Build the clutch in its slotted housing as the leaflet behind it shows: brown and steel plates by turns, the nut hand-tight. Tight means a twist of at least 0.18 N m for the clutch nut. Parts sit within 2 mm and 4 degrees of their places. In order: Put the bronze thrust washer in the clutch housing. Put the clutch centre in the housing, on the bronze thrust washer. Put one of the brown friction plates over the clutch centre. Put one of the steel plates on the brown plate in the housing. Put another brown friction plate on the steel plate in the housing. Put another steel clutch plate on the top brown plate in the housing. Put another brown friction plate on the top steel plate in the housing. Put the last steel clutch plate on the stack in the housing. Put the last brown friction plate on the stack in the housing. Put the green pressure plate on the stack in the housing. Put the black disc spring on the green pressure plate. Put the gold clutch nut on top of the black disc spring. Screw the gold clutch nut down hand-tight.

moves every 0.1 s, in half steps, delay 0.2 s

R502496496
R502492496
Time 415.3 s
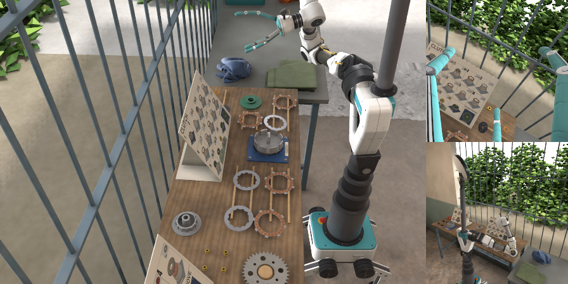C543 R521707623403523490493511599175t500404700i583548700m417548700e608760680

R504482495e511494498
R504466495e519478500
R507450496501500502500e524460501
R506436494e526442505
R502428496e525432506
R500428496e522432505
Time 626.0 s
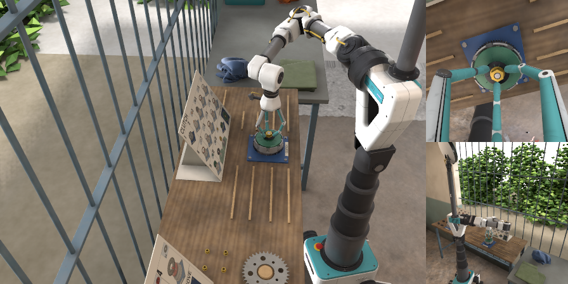C543 R543791569500600500568500573034t500476699i520512699m480512699e584703646

R503498497500354500500
R503498497500354500500
R501498497500354500500
R502498499500354500500
R502496499500354500500e507484506
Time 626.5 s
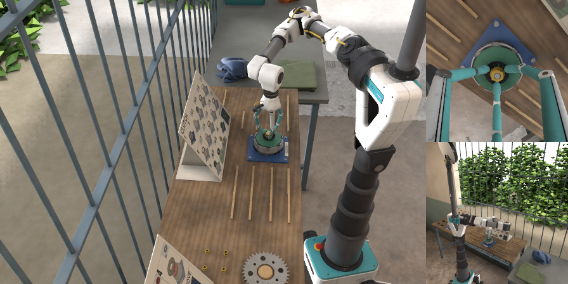C543 R543791569500600500474500597034t500476699i520512699m480512699e584704646

R504496499500354500500
R503496497500354500500
R503498497500354500500
R501498497500362500500t500502500i498499500m502499500
R501500497500400500500i496497499m504498499
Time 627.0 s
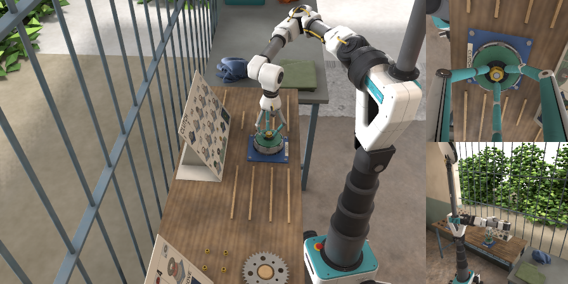C543 R544791569500600500404500530034t500476699i520512699m480512699e584702646

R501500497500442500500t500510498i487492496m513492496
Rt500501500i499499500m502499500
Rt500499501i503502501m497502501
Rt500497501i506503502m495503502
Rt500501501i499500501m501500501
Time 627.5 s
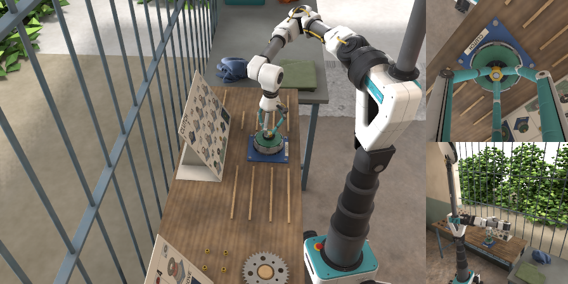C543 R543791569500600500401500485025t500480699i516509699m484509699e583703646

Rt500505500i496498500m504498500
hold
Rt500506500i496497500m505497500
Rt500502499i499499499m502499499
Rt500510496i488493495m512493495
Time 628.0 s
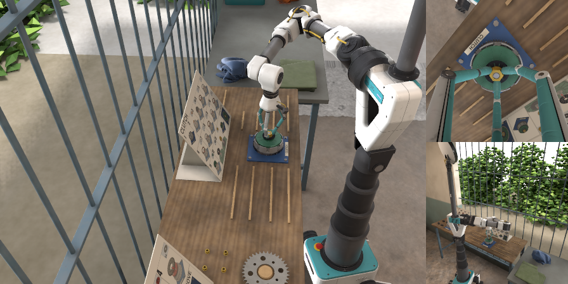C543 R543791569500600500401500485021t500482700i514508699m485509700e583703646

Rt500519492i478487490m523487489
Rt500524491i472484487m529483486
R503498497500508500500
R501498497500544500500
R501496497500588500500
R501496497500622500500m528482486
R503496497500638500500t500519493i476488490m524484489
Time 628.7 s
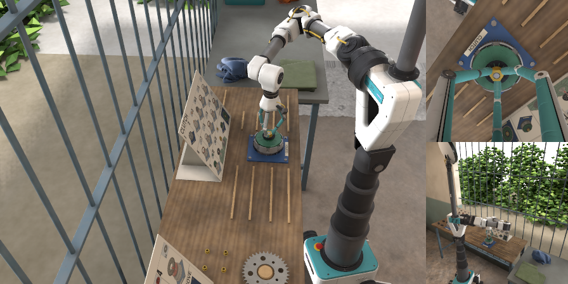C543 R543791569500600500400500504019t500484699i513507699m487509699e583703646

R503496497500642500500t500515495i480491493m519486492
R503496497500644500500t500517495i479490492m521485491
R503496497500644500500
R503498497500644500500
R501498497500644500500t500516494i479488491m522485490
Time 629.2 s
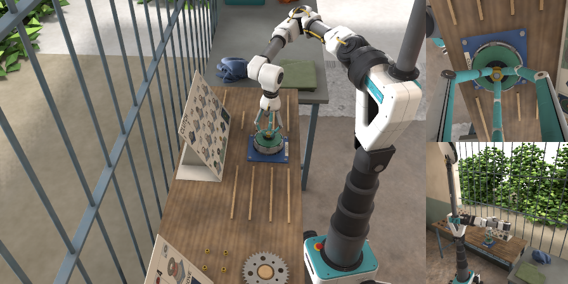C543 R544791569500600500446500584019t500484699i513508699m486509699e584703646

R501498497500644500500
R501496497500644500500
R502496495501644502500
R502496495501644502500t500518493i476486489m524482488
R502496495501644502500t500520493i473485488m527480487e506488504
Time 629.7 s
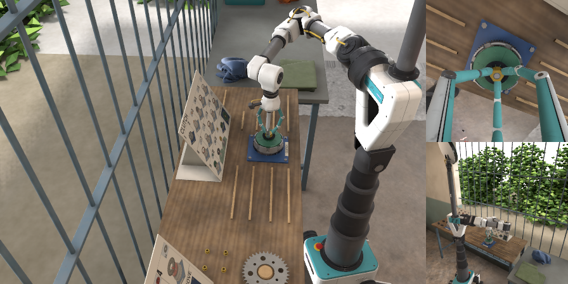C543 R544791570501600500542500591019t500484699i513508699m486509699e584704646

R500496496500644500500t500521492i472484486m528479485
R500496496500644500500
R500496496500644500500i471484486
R500496496501644502500
R500496496501644502500
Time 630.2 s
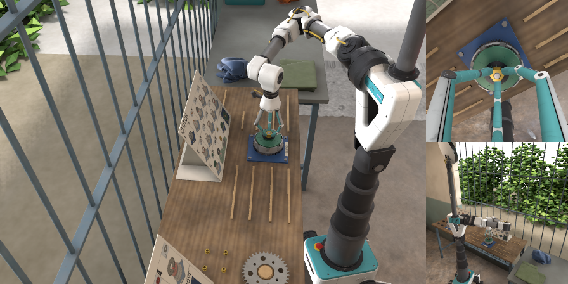C543 R544791569501600500599499515019t500485698i513508699m487510699e584703646

R500496496501640502500i471486487
R501496497500618500500
R501496497500592500500i469488486m525477486
R501496497500572500500
R501496497501562502500i467490486m523475486
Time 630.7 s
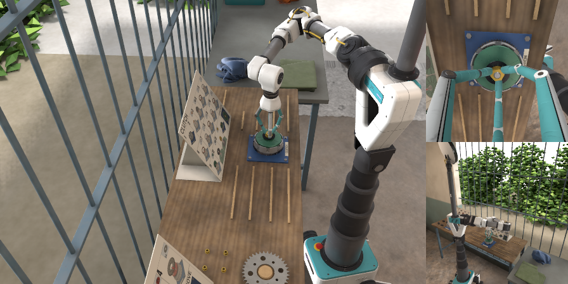C543 R543791569501600500574499433019t500485698i515506699m489511699e584704646

R503496497501558502500
R503496497501556502500
R503496497500556500500i466492486m522475486
R501496497500558500500
R501496497500558500500m521474486
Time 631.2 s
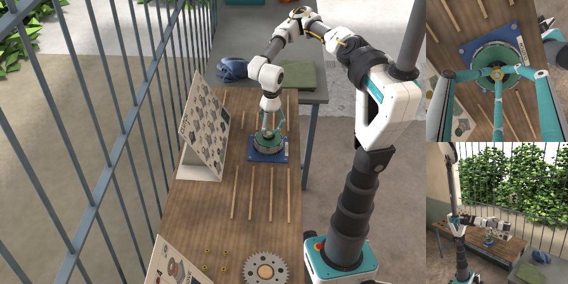C543 R543791569500600500541500409019t500484699i516506699m489510699e584704646

R503496497500558500500
R503496497500558500500i465493486m520474487
R503496497500558500500
R503496497500558500500i464495486
R503496497500558500500
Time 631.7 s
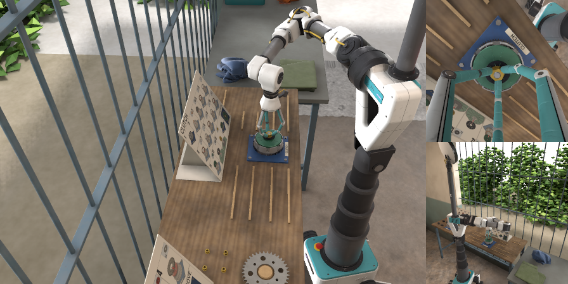C543 R543791569500600500503500400018t500484699i516506699m489509698e584704646

R503496497500558500500
R503496497500556500500t501521492m519473487
R503496497502540499500t501521492i463496485
R502496495502524499500
Rt501521492m519472487
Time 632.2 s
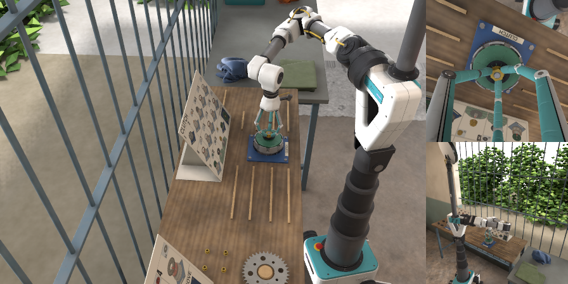C543 R543791569500600499467500406018t500484699i515506699m489510698e584704646

hold
Rt501522492i463497485m518471487
hold
Rt501511497i482496494m511488495
Rt500500499i500500501m501500500
Rt500499500i501501500m499500500
R503496497t500499500i501502500m498500500
Rt500499500i501502500m498500500
Rt500498500i502502500m498501500
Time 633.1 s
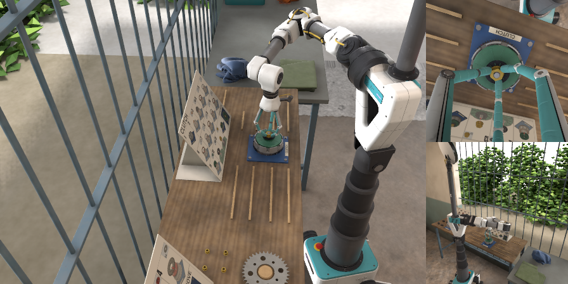C543 R543791569501600500463500407023t500481699i517506699m488511699e584705646

Rt500495500i504504500m494502500
Rt500495500i503504500m493502500
Rt500497500i502503500
Ri501502500
hold
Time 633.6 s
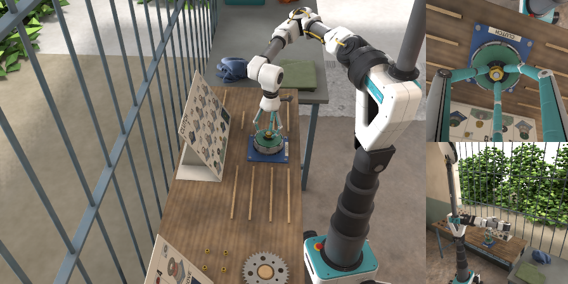C543 R543791569501600500463500407035t500475699i521511699m480513699e584705646

Ri500501500m499499500
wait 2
R502488499t500498500i502501500m498501500
R504476499t500496500i503502500m497502500
R504460499t500495500i505503500m495503500
R504450500t500497500i503502500m497502500
R507446506t500495500i505503500m495503500
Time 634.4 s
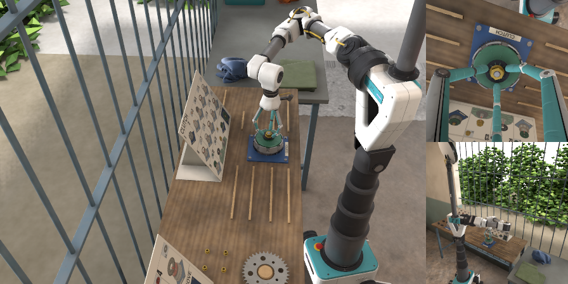C543 R544788569501600500463500407043t500472699i524514700m476514699e584703646

R509444512500498500500t500497500i503502500
R515444522500490500500t500495500i505503500m495503500
R521440535500480500500i502501500m498501500
R532434556500468500500t500494500i505503500m496503500e594406523
R541430575500460500500t500497500i503502500m497501500e625388520
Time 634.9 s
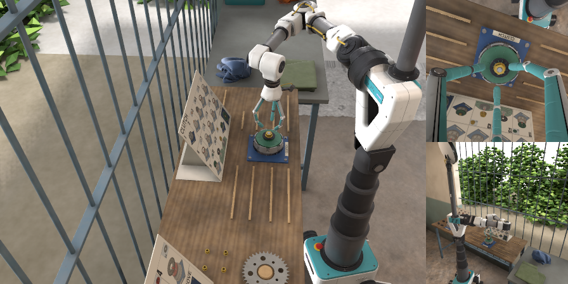C543 R545778573500600500467500406057t500465699i530517700m470517699e589696649

R543434580500460500500t500495500i505503500m495503500e637384513
R542440574500462500500i502501500e634400504
R532454556500472500500i502501500
R523468538500480500500i501501500
R512482521
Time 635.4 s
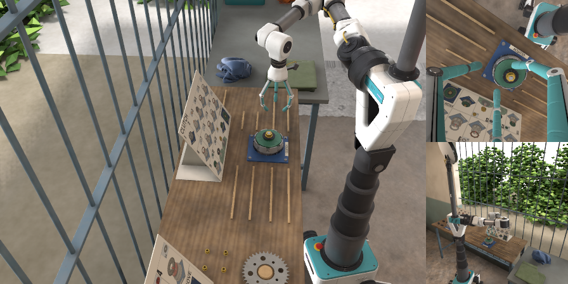C543 R553765588500600500492500400068t500459699i535520699m465520699e612677651

R505492509500494500500
R503496501
hold
hold
hold
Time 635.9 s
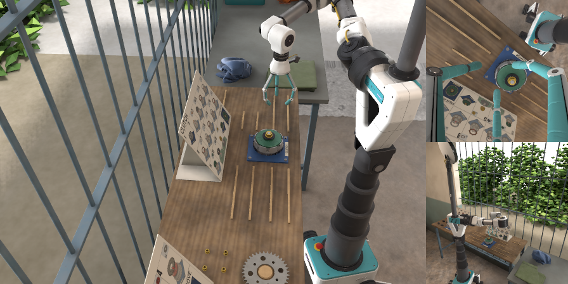C543 R554763591500600500497500400069t500459699i535521699m465520699e617673650

hold
hold
hold
hold
hold
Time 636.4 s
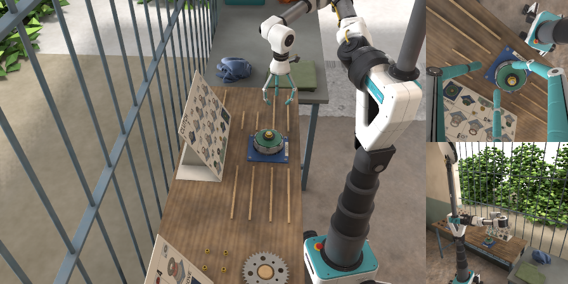C543 R554763591500600500497500400069t500459699i535521699m465520699e617674650

hold
hold
hold
hold
hold
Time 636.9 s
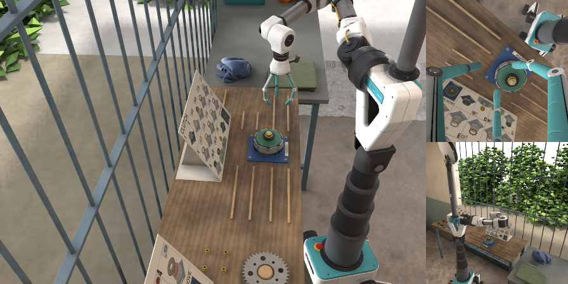C543 R554763591500600500497500400069t500459699i535521699m465520699e617674650

done
